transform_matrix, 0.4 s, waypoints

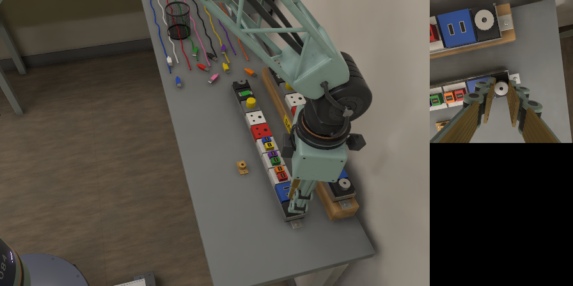R 826 -84 67, 0 0 -100, -34 -94 0, 23. Base. Camera 532 -459 817, 16 60 -78, 97 -25 1
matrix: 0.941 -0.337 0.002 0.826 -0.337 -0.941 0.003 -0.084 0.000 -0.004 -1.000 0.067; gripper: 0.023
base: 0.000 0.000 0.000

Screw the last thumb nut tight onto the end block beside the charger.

matrix: 0.941 -0.338 0.002 0.826 -0.338 -0.941 0.003 -0.084 0.001 -0.004 -1.000 0.062; gripper: 0.014
